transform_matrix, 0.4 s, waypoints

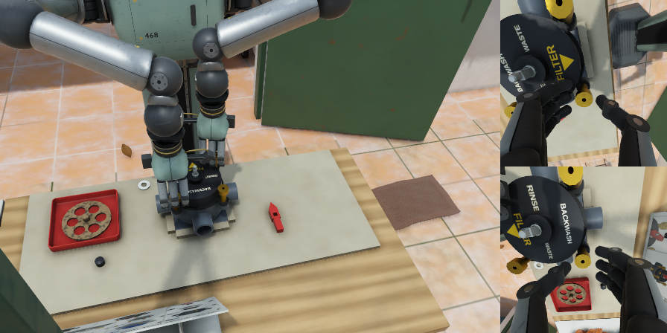R 553 -64 169, -1 -1 -100, 100 -3 -1, 37, tips 0 -29 145, 23 26 146, 0 26 147, -23 26 146. L 434 56 157, -1 1 -100, -96 29 1, 37, tips 0 28 145, 23 -26 146, 0 -27 147, -23 -26 146. Base. Camera 1189 -75 930, -65 20 -73, 25 97 4
right matrix: 0.032 0.999 -0.007 0.553 0.999 -0.032 -0.010 -0.064 -0.010 -0.007 -1.000 0.169; gripper: 0.037; thumb: 0.000 -0.029 0.145; index: 0.023 0.026 0.146; middle: 0.000 0.026 0.147; ring: -0.023 0.026 0.146
left matrix: -0.286 -0.958 -0.012 0.434 -0.958 0.286 0.006 0.056 -0.002 0.013 -1.000 0.157; gripper: 0.037; thumb: 0.000 0.028 0.145; index: 0.023 -0.026 0.146; middle: 0.000 -0.027 0.147; ring: -0.023 -0.026 0.146
base: 0.000 0.000 0.000

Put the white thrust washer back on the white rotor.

right matrix: 0.031 0.999 -0.008 0.552 0.999 -0.031 -0.009 -0.118 -0.009 -0.008 -1.000 0.199; gripper: 0.038; index: 0.023 0.027 0.146; middle: 0.000 0.027 0.147
left matrix: -0.286 -0.958 -0.012 0.433 -0.958 0.286 0.006 0.057 -0.002 0.013 -1.000 0.157; middle: 0.000 -0.027 0.146
